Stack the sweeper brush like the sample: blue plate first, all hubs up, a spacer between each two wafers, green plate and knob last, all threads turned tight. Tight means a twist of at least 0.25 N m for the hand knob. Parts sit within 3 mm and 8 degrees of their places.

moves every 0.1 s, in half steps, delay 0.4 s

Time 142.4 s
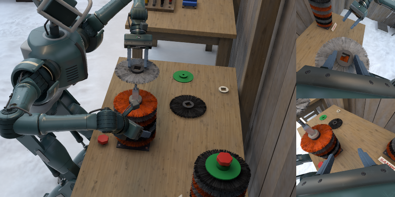C538 R501737506547567557577500436074e400707478 L498713566503567426400500496052e492676679

hold
hold
hold
L498514496
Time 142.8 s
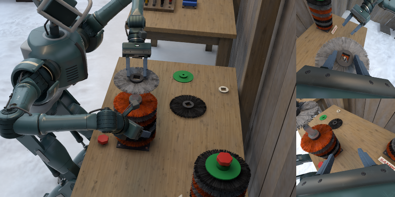C538 R501737506547567557577500436074e400707478 L498714557504567426400500494052e492674672

L497530490
L497546490
L498554494
L498558498500498500500
L498560500
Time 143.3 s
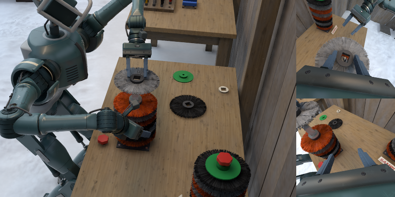C538 R500737506547567557577500436074e400707478 L498715556505567426400500494052e493674672

L500550500
L500536500
L500518500
hold
